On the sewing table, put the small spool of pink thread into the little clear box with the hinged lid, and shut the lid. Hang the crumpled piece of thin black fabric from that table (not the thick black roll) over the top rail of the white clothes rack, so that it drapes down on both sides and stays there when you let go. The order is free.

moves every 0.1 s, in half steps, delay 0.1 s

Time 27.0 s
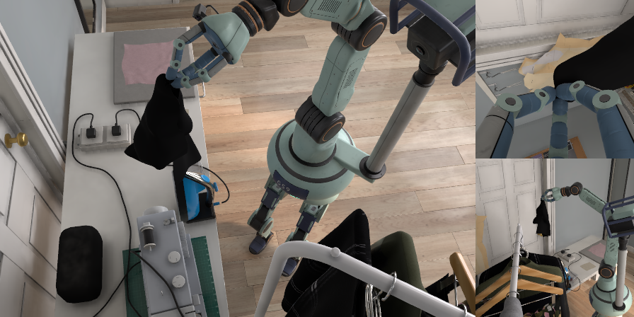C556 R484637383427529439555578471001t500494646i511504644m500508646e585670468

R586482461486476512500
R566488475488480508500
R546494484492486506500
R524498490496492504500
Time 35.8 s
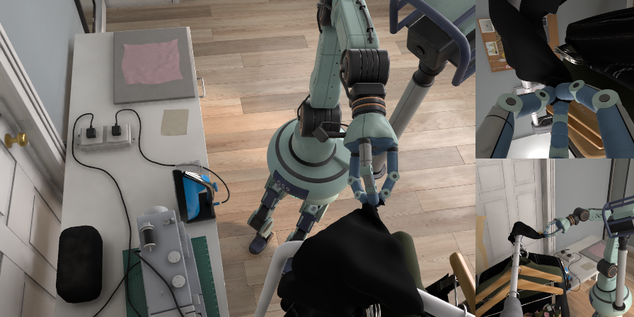C556 R566660339497526403555581520001t500494646i511503644m501508646e573671482

hold
hold
hold
hold
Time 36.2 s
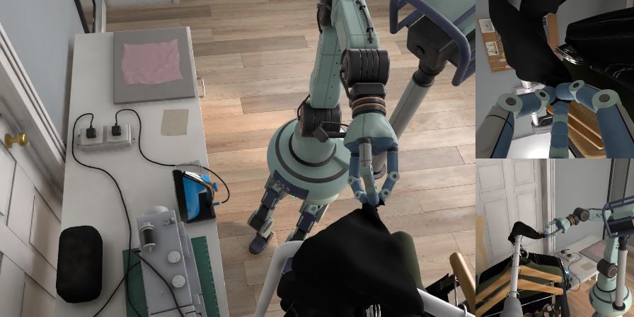C556 R566660339497526403555581520001t500494646i511503644m501508646e573671482

hold
hold
hold
hold
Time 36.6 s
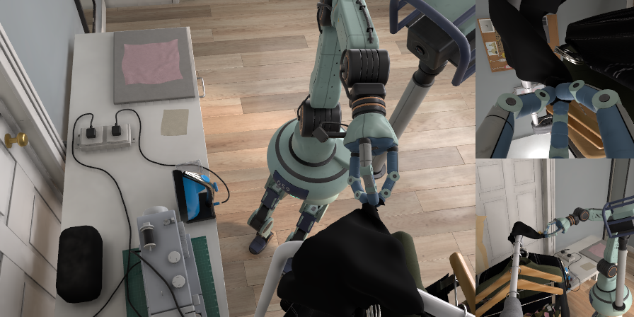C556 R566660339497526403555581520001t500494646i511503644m501508646e573671482

hold
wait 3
Rt500524483i472487478m526476470
Rt500501495i491498493m503489490
Rt500474501i516513502m474507500
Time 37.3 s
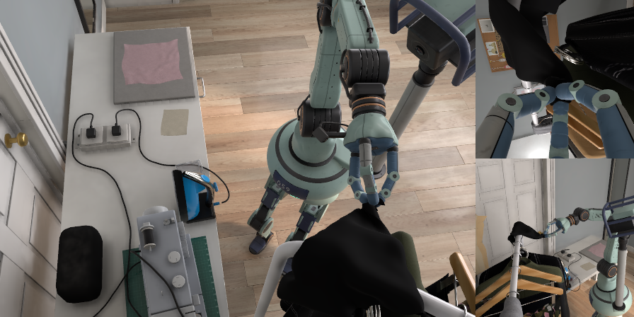C556 R566660339497526403555581520001t500494646i511503644m501508646e573671482

Rt500468501i526519503m464513501
Rt500467501i531523504m461516501
Rt500482500i518511502m478511501
Rt500493500i506504500m492504500
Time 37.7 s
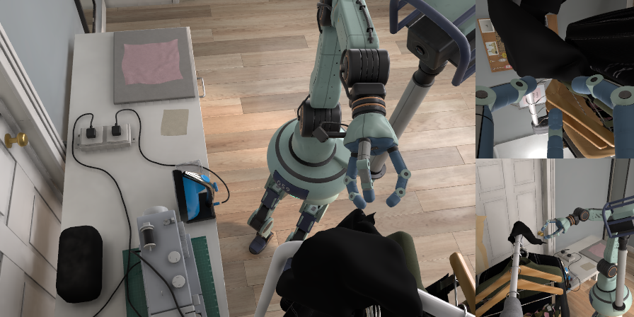C556 R566660339497526403555581520064t500460646i535521646m466519646e573671482

Ri500499500
R498498512500502502500i499499500
R496496534
R487490554500506502500
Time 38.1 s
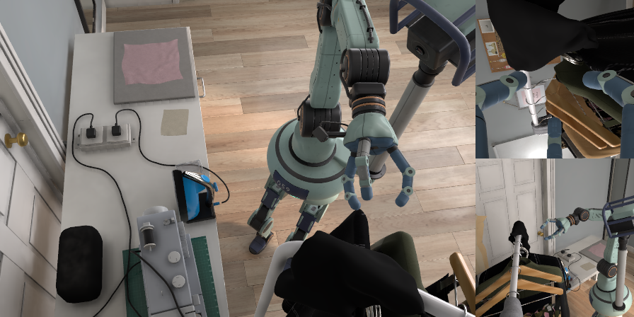C556 R565660341496526403555581520071t500457647i538522646m462521647e573672485

R471486566502510502500
R453482568502516502500
R435476571502524502500
R425474569502528502500
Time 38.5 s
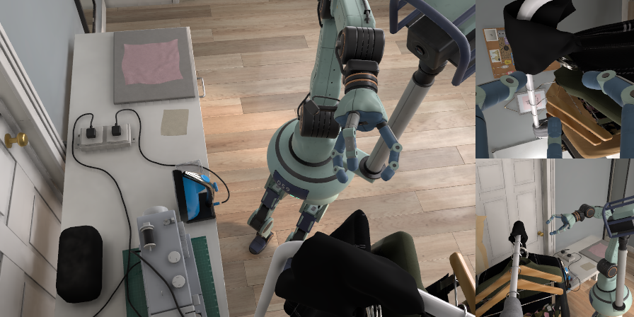C556 R557656355487526404556582515070t500457647i537522646m462521647e577675495

R421472565502528502500
R433476555502524502500
R448482540502518502500
R466488524502512500500
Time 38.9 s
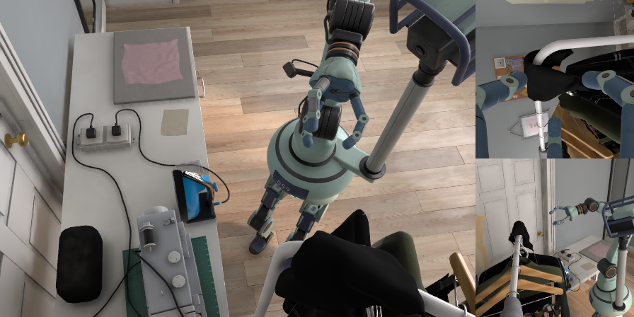C556 R542651368470527408556582506070t500457647i537522646m463521647e586676498

R484494510
R496500502
hold
hold
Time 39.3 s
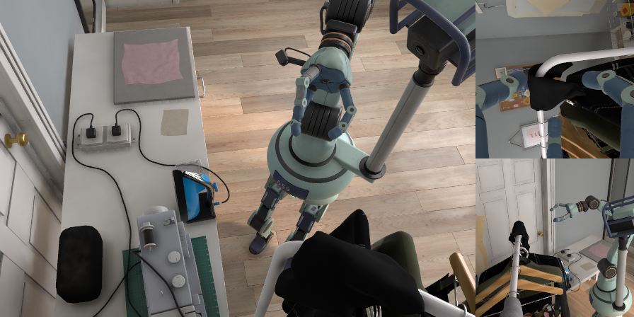C556 R539650370467527410557582504070t500457647i537522646m463521647e587676498

hold
hold
hold
hold
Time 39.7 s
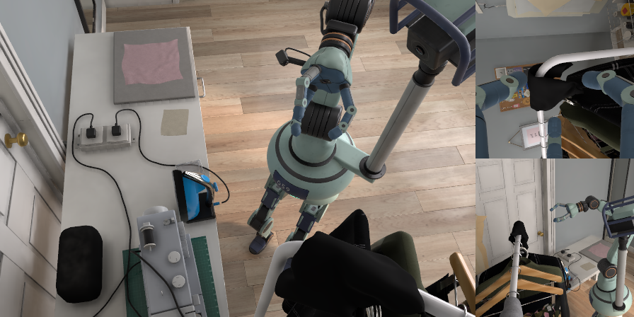C556 R539650370467527410557582504070t500457647i537522646m463521647e587676498

hold
hold
hold
hold
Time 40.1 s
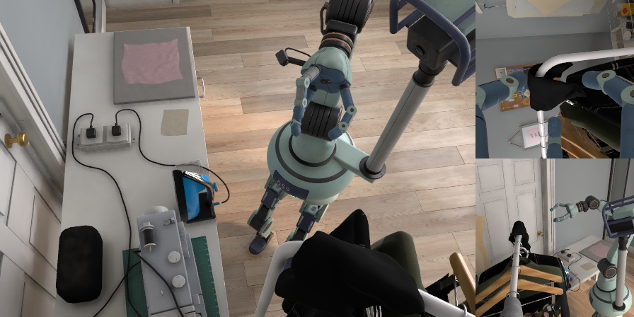C556 R539650370467527410557582504070t500457647i537522646m463521647e587676498

hold
hold
hold
hold
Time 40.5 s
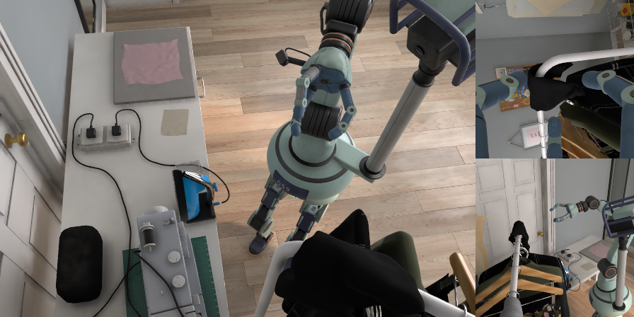C556 R539650370467527410557582504070t500457647i537522646m463521647e587676498

hold
hold
hold
hold
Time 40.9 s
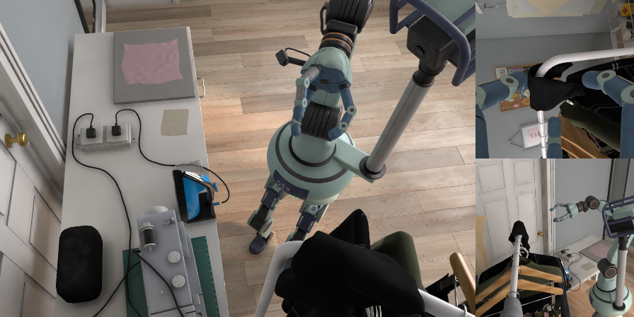C556 R539650370467527410557582504070t500457647i537522646m463521647e587676498

done
